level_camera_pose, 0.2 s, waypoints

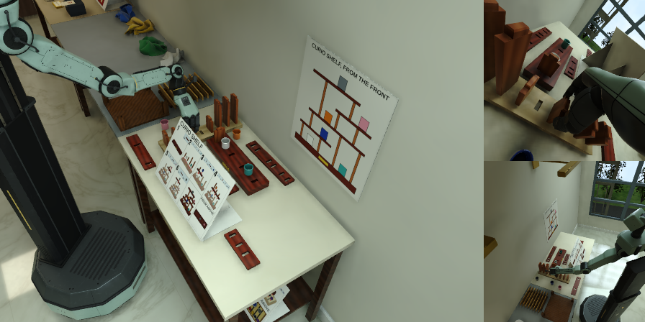R -192 1246 1433, 0 100 0, 51 0 -86, 31, tips 19 21 149, 20 90 150, 8 52 82, -14 48 74. Base. Camera 2111, 3 72 70, 100 -4 0
R452811608500600500551500414031t500500500i500500500m500500500r500500500 B500500500

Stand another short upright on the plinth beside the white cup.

R452811608500600500551500414016t502521496i503479496m500501494r500502495
